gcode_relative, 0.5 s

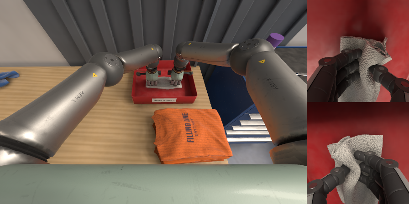R 715 -145 839, 23 0 -97, -97 -2 -23, 13, tips 0 -21 144, 23 2 146, 0 9 146, -23 3 146. L 710 8 837, 22 0 -98, 98 1 22, 13, tips 0 26 144, 23 -1 146, 0 -4 147, -23 -1 146. Base. Head 0 57. Camera 127 -1 1498, 54 0 -84, 0 -100 0

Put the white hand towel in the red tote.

T1 G91 G1 X7.1 Y-0.6 Z0.5 A0.0 B-0.7 C0.1 S0.3
T2 G91 G1 X8.9 Y-0.4 Z0.9 A0.4 B-0.8 C0.0 S0.0
